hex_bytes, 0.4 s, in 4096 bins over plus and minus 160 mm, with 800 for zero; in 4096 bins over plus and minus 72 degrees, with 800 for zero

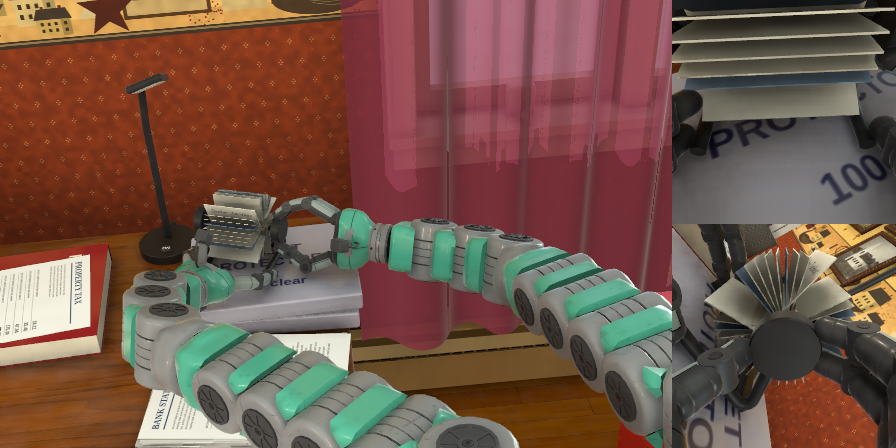R -140 827 1244, -95 0 32, 13 -92 38, 34, tips 0 -26 145, 12 26 146, -12 25 146. L -224 875 1224, 30 37 88, 93 8 -35, 106, tips 0 63 146, 12 -57 148, -12 -64 147. Camera 1722, -4 55 83, 100 7 0

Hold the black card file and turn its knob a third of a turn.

804803802800800800AD980067D88F8009418598009278588008007FF8008008001B68008677F58007E57FF80078B7EE
